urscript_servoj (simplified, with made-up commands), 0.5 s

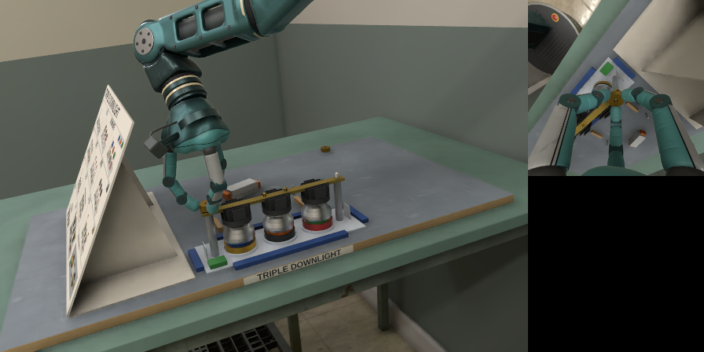R joints -51 48 31 18 -112 30, 350 385 937, 3 1 -100, 92 39 3, 20, tips 0 -18 152, 16 9 152, -16 9 152. Torso joints 827. Base. Camera -315 391 1219, 92 -14 -36, -19 -97 -11
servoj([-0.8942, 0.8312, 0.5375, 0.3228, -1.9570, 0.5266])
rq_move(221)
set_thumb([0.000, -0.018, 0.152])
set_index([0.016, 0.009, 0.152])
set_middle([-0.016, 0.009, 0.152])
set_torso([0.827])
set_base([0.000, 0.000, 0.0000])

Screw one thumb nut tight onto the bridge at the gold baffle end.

servoj([-0.8977, 0.8445, 0.5109, 0.3023, -1.9559, 0.4891])
rq_move(218)
set_thumb([0.000, -0.019, 0.152])
set_index([0.017, 0.010, 0.152])
set_middle([-0.017, 0.010, 0.152])
set_base([0.000, 0.000, 0.0002])
